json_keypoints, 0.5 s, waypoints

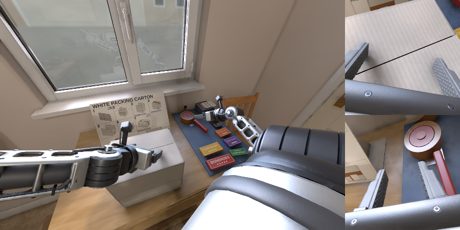R 395 -538 174, 82 -2 -56, -18 -96 -22, 48. L 366 -159 229, 39 -61 -70, -84 -54 0, 100. Base. Head -42 38. Camera 103 -57 602, 59 -53 -62, -67 -74 0
{"right": {"points": [296.0, -535.6, 241.6, 401.1, -505.9, 181.4, 388.8, -571.0, 166.2]}, "left": {"points": [320.1, -86.3, 312.4, 315.7, -191.2, 228.8, 417.0, -126.6, 228.8]}, "base": [0.0, 0.0, 0.000], "head": [-0.730, 0.663]}

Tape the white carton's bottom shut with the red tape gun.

{"right": {"points": [271.4, -574.6, 175.8, 385.7, -562.6, 127.3, 372.4, -629.3, 127.1]}, "left": {"points": [320.1, -86.7, 307.1, 315.0, -190.6, 222.4, 416.1, -125.7, 221.9]}}
